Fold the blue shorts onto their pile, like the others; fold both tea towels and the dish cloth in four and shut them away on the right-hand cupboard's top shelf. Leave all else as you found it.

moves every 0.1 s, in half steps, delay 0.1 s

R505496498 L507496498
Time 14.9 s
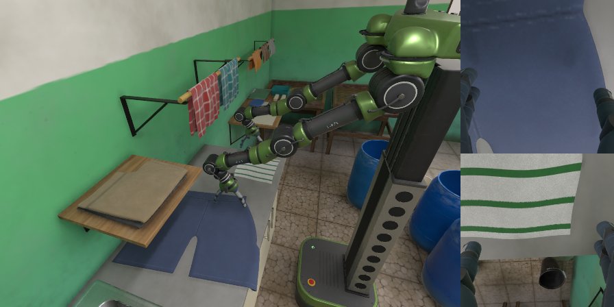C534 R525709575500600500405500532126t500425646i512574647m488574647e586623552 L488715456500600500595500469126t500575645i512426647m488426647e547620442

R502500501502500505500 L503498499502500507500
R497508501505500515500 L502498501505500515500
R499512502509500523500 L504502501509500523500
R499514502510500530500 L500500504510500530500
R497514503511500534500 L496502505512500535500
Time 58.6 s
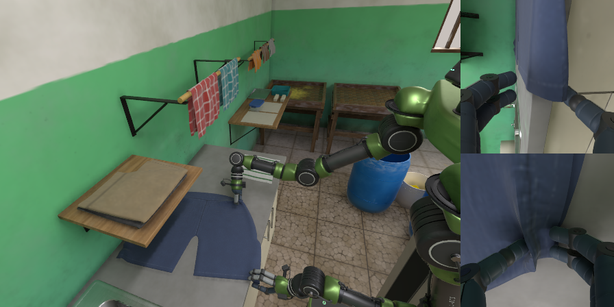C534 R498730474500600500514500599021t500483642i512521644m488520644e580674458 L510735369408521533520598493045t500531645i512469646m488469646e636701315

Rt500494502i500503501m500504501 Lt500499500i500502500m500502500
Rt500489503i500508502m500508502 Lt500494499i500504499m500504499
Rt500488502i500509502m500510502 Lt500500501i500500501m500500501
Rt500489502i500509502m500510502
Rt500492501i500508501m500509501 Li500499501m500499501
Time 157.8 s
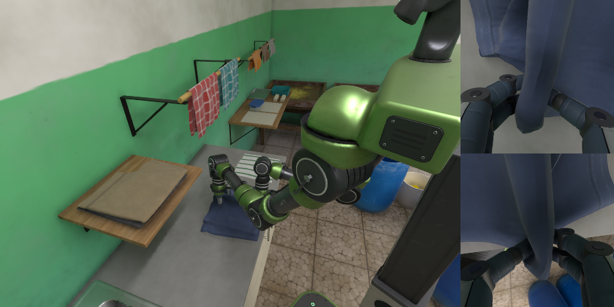C534 R528714455507593535518464591004t500490642i512511645m488512645e608668424 L479714465508593535482536408004t500509642i512488645m488488645e523657387

R501442498e495448502 L501442498e499448504
R501456498e497448501 L503456499e499448504
R503474499e499462502 L503474499e499460502
R503490499
hold
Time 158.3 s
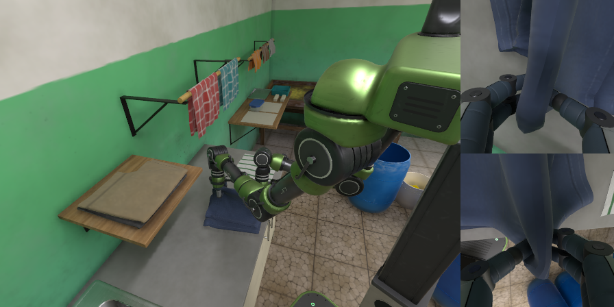C534 R528704455507593535518464591004t500490642i512511645m488512645e608657424 L479704465508593535482536408004t500509642i512488645m488488645e523646387

hold
hold
hold
R511496504509494499500 L508496497509496499500
R519496512516488497500 L515496493517490500500
R525496518522484498500 L521496489524484498500
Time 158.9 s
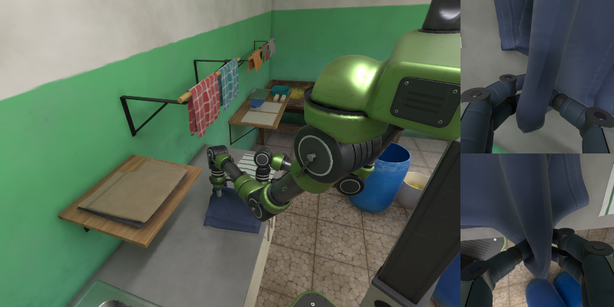C534 R528703456507592538517462591004t500490642i512511645m488512645e609656424 L480703465507592537483538409004t500509642i512488645m488488645e523646387

R527496519525484497500 L522496487527482497500
R523492517524484498500 L518494487525482497500
R518490515522482498500 L516492487522484498500
R513490516520482499500 L513490488520484499500
R513490516518482498500 L512490485517484500500
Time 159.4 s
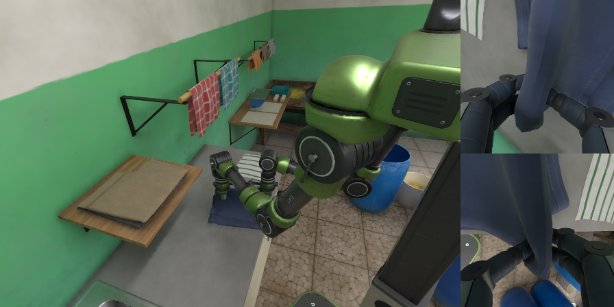C534 R533702460503585553505447584004t500491642i512511645m488512646e614658421 L483702463503584554495554416004t500509642i512488645m488488645e528652376

R513490516517484500500 L512488485517482500500
R514488514517484500500 L513486483517482500500
R508480512519482501500 L512480481519482501500
R505474510523480502500 L509474478521480501500
R503470510523478502500 L505468474523480502500
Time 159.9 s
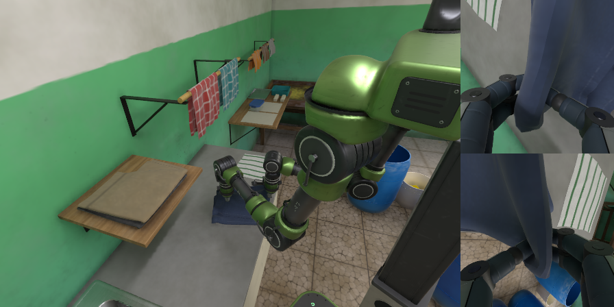C534 R535699464495577564494436576004t500491642i512511645m488512646e618659420 L485699460495576564505565424004t500509641i512488645m488488645e534656367

R501466509525478503500m500482492 L506468472525480503500
R501466509524480505500 L505466474524480505500
R499466508524480505500 L505466474524480505500
R496464509521480506500 L504462474522478504500
R495462509518478505500 L504460472519478505500
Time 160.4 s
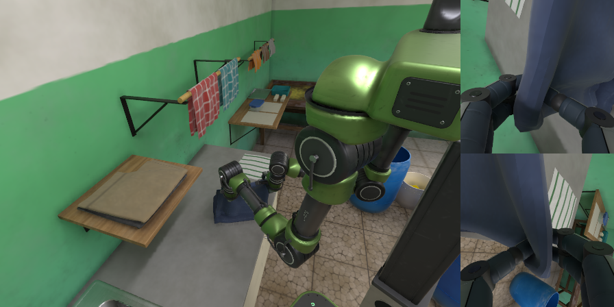C534 R534692466483565574486424564003t500491642i512511645m488512646e624659418 L486693455483565574514576436004t500508641i512488646m488488646e541659355

R493458508517478506500 L502458473518478505500
R491458507517480506500 L504458474517480506500
R491458507517480506500 L504458474517480506500t500483492
R489456507517478506500 L504458472517478506500
R488456508515476506500 L504456472515476506500
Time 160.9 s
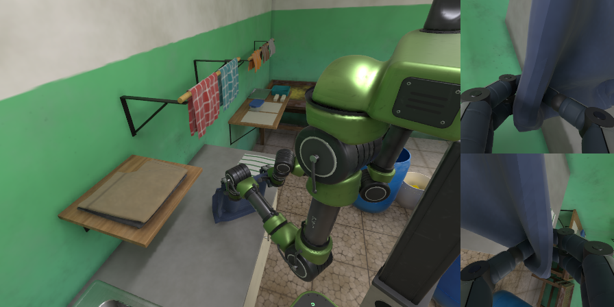C534 R531683469467553578480415549003t500491642i512511645m488512646e628660417 L486683449467553578520585451004t500508641i512488646m488487646e547660346

R487456512514474508500 L506456472512474507500i500518492
R484456515512472507500 L506456472512472507500m500518492
R484458515512472507500 L508458473512472509500
R480456514512472509500 L508458473512472509500
R482460513512474509500 L507458475512474509500
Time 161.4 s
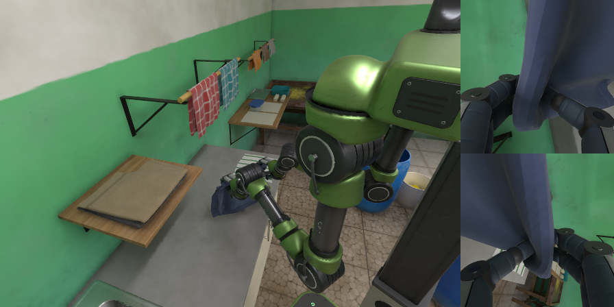C534 R527673471449544574475410536003t500491642i512511645m488512646e630660416 L486674443449543574524590464004t500508641i512487646m488487646e552660338

R486470508509482505500 L507470481509480505500
R494484504506490502500 L504484489
hold
R503498499
hold
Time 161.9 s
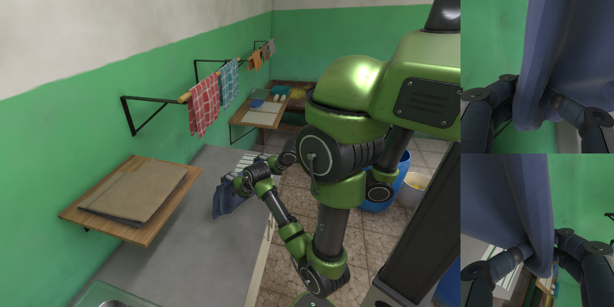C534 R524669473440539570474408529003t500491642i512511645m488512646e631660416 L487669440440539570525592471003t500508641i512487646m488487646e554659334

hold
hold
hold
hold
hold
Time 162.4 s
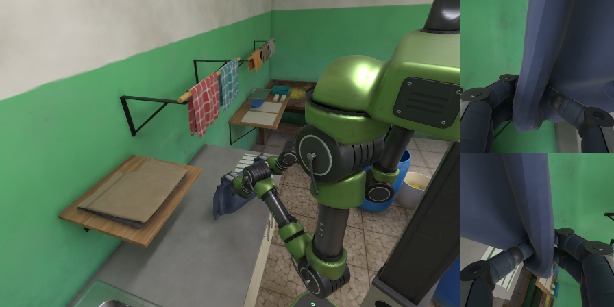C534 R525669473440539570475408529003t500491642i512511645m488512646e631660416 L487669440440539570525592471003t500508641i512487646m488487646e554659334

hold
hold
hold
hold
hold
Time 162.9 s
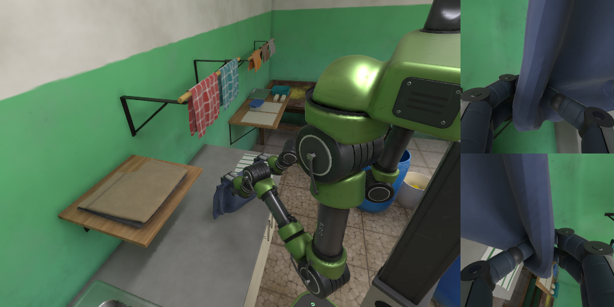C534 R525669473440539570474408529003t500491642i512511645m488512646e631660416 L487669440440539570525592471003t500508641i512487646m488487646e554659334

hold
hold
hold
hold
hold
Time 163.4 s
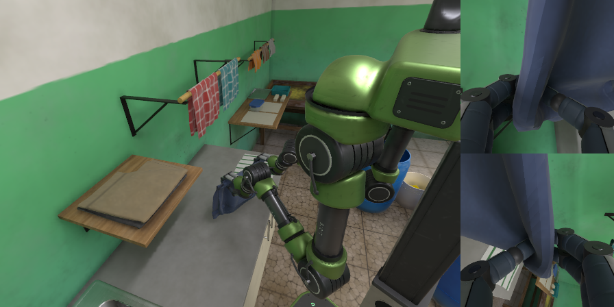C534 R525669473440539570474408529003t500491642i512511645m488512646e631660416 L487669440440539570525592471003t500508641i512487646m488487646e554659334

hold
hold
hold
hold
hold
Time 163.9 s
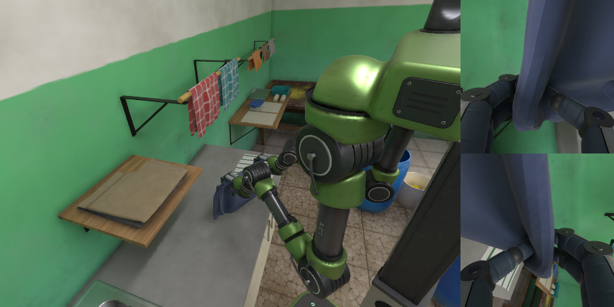C534 R525669473440539570474408529003t500491642i512511645m488512646e631660416 L487669440440539570525592471003t500508641i512487646m488487646e554659334

hold
hold
B498500502
B491500509
B480499521
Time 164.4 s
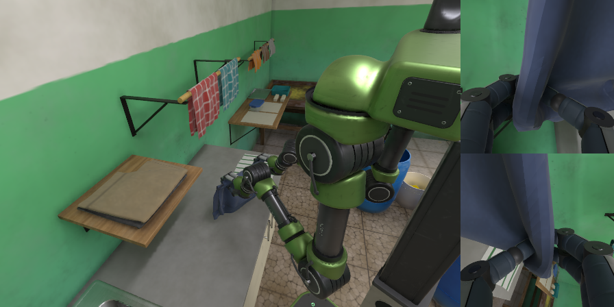C534 R524669472440539570474408529003t500491642i512511645m488512646e631660416 L486669440440539570525592471003t500508641i512487646m488487646e554659334

B468497533
B457496543
B447496552
B441495560
B437493564
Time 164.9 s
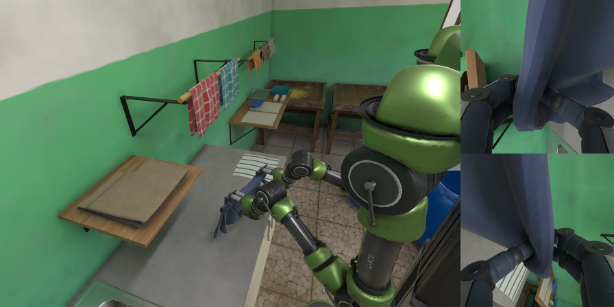C534 R524669448432539562471408526003t500491642i512511645m488512646e639660406 L491669411431539562529592474003t500508641i512487646m488487646e572659314

B435493566
B435493566
B439494564
B444494558
B450495551
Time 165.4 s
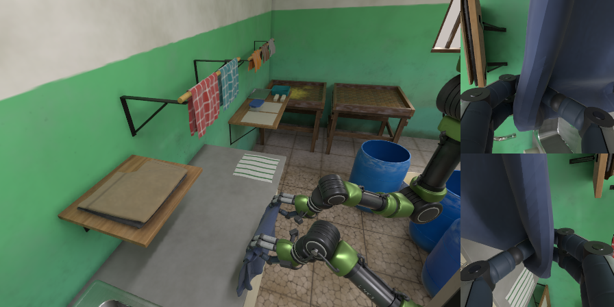C534 R534669400418539542465408517003t500491642i512511645m488512646e653660391 L512669356418538542534592483003t500508641i512487646m488487646e611659286

B459497542
B470498531
B482499519
B493499508
hold
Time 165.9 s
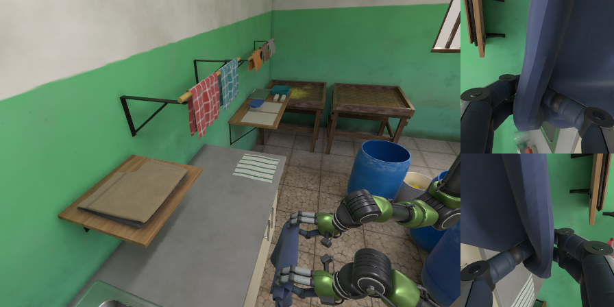C534 R544668379413538531464408513003t500491642i512511645m488512646e664660384 L527668333413538531536592487003t500508641i512487646m488487646e637659275

hold
hold
hold
hold
hold
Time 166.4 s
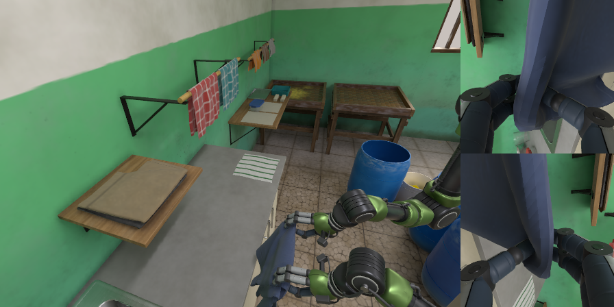C534 R542669381413539531463408513003t500491642i512511645m488512646e663660385 L525669334413539531536592487003t500508641i512487646m488487646e637659275

hold
hold
hold
hold
hold
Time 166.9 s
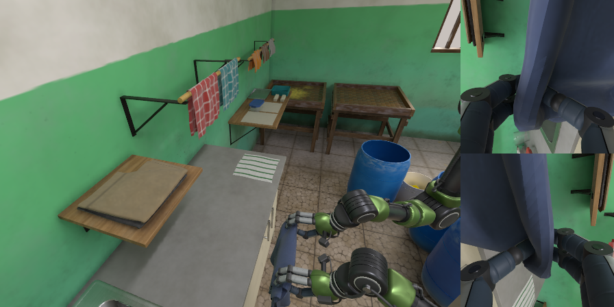C534 R543669380413539531463408513003t500491642i512511645m488512646e664660385 L526669333413539531536592487003t500508641i512487646m488487646e637659275

hold
hold
hold
hold
hold
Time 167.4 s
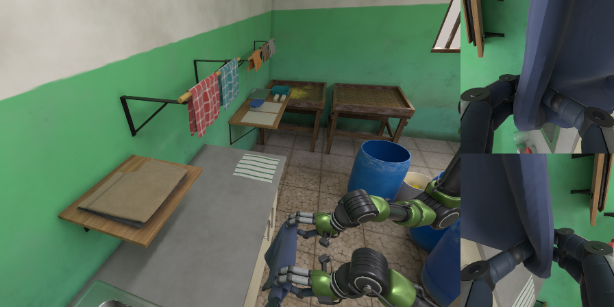C534 R543669380413539531463408513003t500491642i512511645m488512646e664660385 L526669333413538531536592487003t500508641i512487646m488487646e637659275

hold
hold
hold
hold
hold
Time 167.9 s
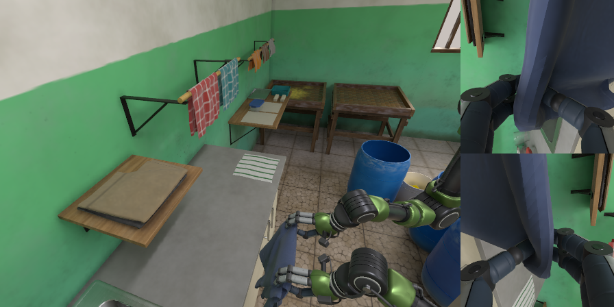C534 R543669380413539531463408513003t500491642i512511645m488512646e664660385 L526669333413539531536592487003t500508641i512487646m488487646e637659275

hold
hold
hold
hold
hold
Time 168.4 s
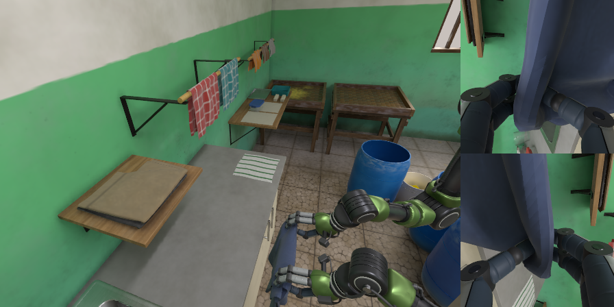C534 R543669380413539531463408513003t500491642i512511645m488512646e664660385 L526669333413539531536592487003t500508641i512487646m488487646e637659275

hold
hold
hold
hold
hold
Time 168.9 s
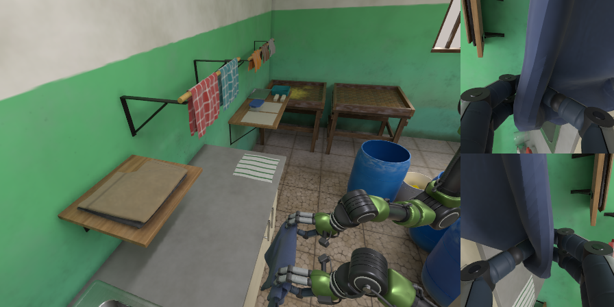C534 R543669380413539531463408513003t500491642i512511645m488512646e664660385 L526669333413539531536592487003t500508641i512487646m488487646e637659275

hold
hold
hold
hold
hold
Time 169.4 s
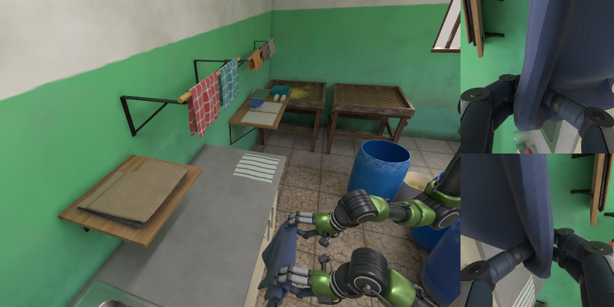C534 R543669380413539531463408513003t500491642i512511645m488512646e664660385 L526669333413539531536592487003t500508641i512487646m488487646e637659275

hold
hold
hold
hold
hold
